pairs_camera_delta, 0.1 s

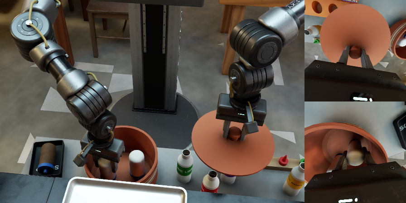R -135 187 1024, 1 68 74, -94 -25 24, 43. L 212 84 904, 0 68 74, -98 -16 15, 33. Base. Camera 963, 0 -68 -74

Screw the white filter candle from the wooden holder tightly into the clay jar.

R: position x=+0 y=-1 z=+0 rotation rx=-0.4 ry=+0.1 rz=+0.2 grip=-9 | L: position x=+0 y=-3 z=-2 rotation rx=-0.1 ry=+0.0 rz=+0.0 grip=-33
